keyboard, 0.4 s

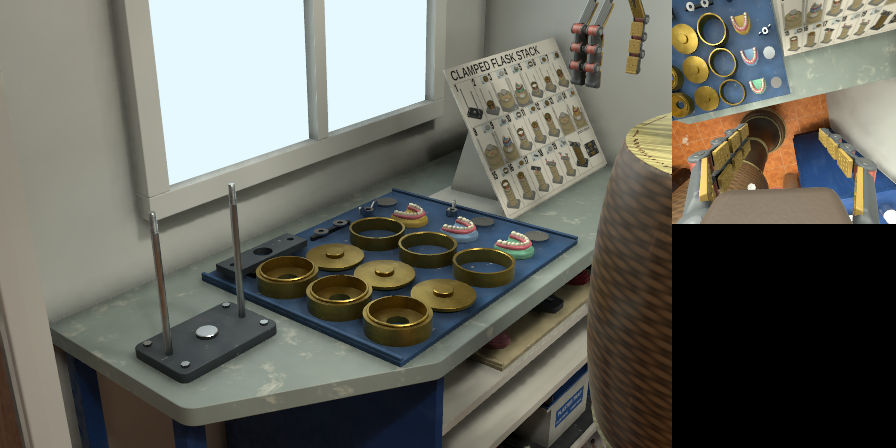R 406 260 1194, 1 100 0, 79 -1 61, 107. Base. Camera 568, -1 38 92, 100 3 0

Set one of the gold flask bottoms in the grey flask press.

> a80 f39 s30 e5 x1
